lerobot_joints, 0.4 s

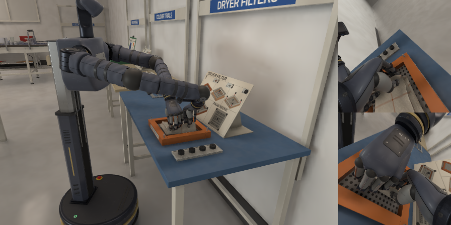R joints 80 21 -98 41 130 -81 -103, 610 -152 915, 0 0 -100, -43 90 0, 4, tips 15 39 123, 23 57 125, 4 59 124, -13 59 122, -29 61 110. L joints 79 -2 -99 71 74 -42 14, 525 -191 915, 0 0 -100, -43 90 0, 7, tips 15 -38 123, 23 -58 125, 4 -62 125, -13 -62 123, -30 -62 110. Torso joints 744. Base. Camera 618 -1222 1388, -9 93 -36, 99 10 0
{"right_j1.pos": 80.0, "right_j2.pos": 21.3, "right_j3.pos": -97.7, "right_j4.pos": 41.5, "right_j5.pos": 129.7, "right_j6.pos": -81.2, "right_j7.pos": -102.5, "right_grip.pos": 4, "right_thumb_x.pos": 15.5, "right_thumb_y.pos": 38.7, "right_thumb_z.pos": 122.6, "right_index_x.pos": 22.5, "right_index_y.pos": 56.8, "right_index_z.pos": 125.4, "right_middle_x.pos": 3.9, "right_middle_y.pos": 59.0, "right_middle_z.pos": 124.3, "right_ring_x.pos": -13.2, "right_ring_y.pos": 58.9, "right_ring_z.pos": 121.8, "right_little_x.pos": -29.3, "right_little_y.pos": 61.2, "right_little_z.pos": 110.3, "left_j1.pos": 78.8, "left_j2.pos": -1.6, "left_j3.pos": -99.1, "left_j4.pos": 70.9, "left_j5.pos": 73.6, "left_j6.pos": -41.8, "left_j7.pos": 14.1, "left_grip.pos": 8, "left_thumb_x.pos": 14.7, "left_thumb_y.pos": -37.6, "left_thumb_z.pos": 123.1, "left_index_x.pos": 22.6, "left_index_y.pos": -57.7, "left_index_z.pos": 125.3, "left_middle_x.pos": 3.9, "left_middle_y.pos": -62.3, "left_middle_z.pos": 125.2, "left_ring_x.pos": -13.4, "left_ring_y.pos": -61.9, "left_ring_z.pos": 122.7, "left_little_x.pos": -29.6, "left_little_y.pos": -61.8, "left_little_z.pos": 110.3, "t1.pos": 743.5, "forward.pos": 0.0, "left.pos": 0.0, "turn_left.pos": 0.0}

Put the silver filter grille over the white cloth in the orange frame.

{"right_j1.pos": 80.0, "right_j2.pos": 21.2, "right_j3.pos": -97.7, "right_j4.pos": 41.4, "right_j5.pos": 129.7, "right_j6.pos": -81.2, "right_j7.pos": -102.6, "right_grip.pos": 32, "right_thumb_x.pos": 15.1, "right_thumb_y.pos": 23.5, "right_thumb_z.pos": 124.3, "right_index_x.pos": 21.0, "right_index_y.pos": 70.0, "right_index_z.pos": 125.4, "right_middle_x.pos": 4.0, "right_middle_y.pos": 69.9, "right_middle_z.pos": 125.3, "right_ring_x.pos": -12.7, "right_ring_y.pos": 69.4, "right_ring_z.pos": 121.7, "right_little_x.pos": -27.8, "right_little_y.pos": 71.8, "right_little_z.pos": 109.0, "left_j1.pos": 78.8, "left_j2.pos": -1.7, "left_j3.pos": -99.1, "left_j4.pos": 70.9, "left_j5.pos": 73.6, "left_j6.pos": -41.8, "left_j7.pos": 14.2, "left_grip.pos": 38, "left_thumb_x.pos": 15.2, "left_thumb_y.pos": -20.5, "left_thumb_z.pos": 124.6, "left_index_x.pos": 21.2, "left_index_y.pos": -72.9, "left_index_z.pos": 125.5, "left_middle_x.pos": 3.9, "left_middle_y.pos": -73.8, "left_middle_z.pos": 125.1, "left_ring_x.pos": -12.4, "left_ring_y.pos": -72.6, "left_ring_z.pos": 121.6, "left_little_x.pos": -28.0, "left_little_y.pos": -74.6, "left_little_z.pos": 109.4, "t1.pos": 743.5, "forward.pos": 0.1, "left.pos": 0.0, "turn_left.pos": 0.0}
